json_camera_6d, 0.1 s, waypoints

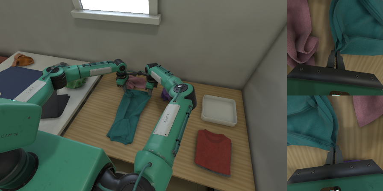R 46 -17 1076, -4 70 71, 29 -67 68, 4. L -135 -42 1109, 9 72 69, -29 68 -67, 5. Base. Camera 871, -5 -64 -77
{"right": {"position": [0.046, -0.017, 1.076], "rotation": [-0.957, -0.235, 0.172, 0.288, -0.675, 0.680], "gripper": 0.004}, "left": {"position": [-0.135, -0.042, 1.109], "rotation": [0.952, 0.141, -0.272, -0.293, 0.681, -0.672], "gripper": 0.005}, "base": [0.000, 0.000, 0.000]}

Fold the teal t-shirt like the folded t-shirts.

{"right": {"position": [0.048, -0.007, 1.098], "rotation": [-0.957, -0.235, 0.173, 0.288, -0.677, 0.677], "gripper": 0.006}, "left": {"position": [-0.132, -0.032, 1.129], "rotation": [0.952, 0.141, -0.271, -0.291, 0.690, -0.663], "gripper": 0.006}, "base": [0.000, 0.000, 0.001]}
